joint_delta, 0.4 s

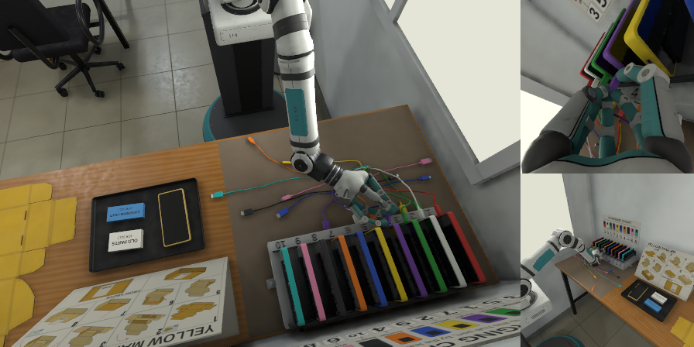R joints -8 60 87 -43 -60 -144, 813 251 920, 72 69 -8, -22 12 -97, 0, tips 0 -6 148, 35 -13 146, 8 7 147, -2 4 149, -10 -3 152. Torso joints 654. Base. Camera 928 -98 1599, -38 6 -92, 20 98 -2

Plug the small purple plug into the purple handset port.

R501504491497504505500t500510494i491504497m489489491r510485490l521507488 B500500500
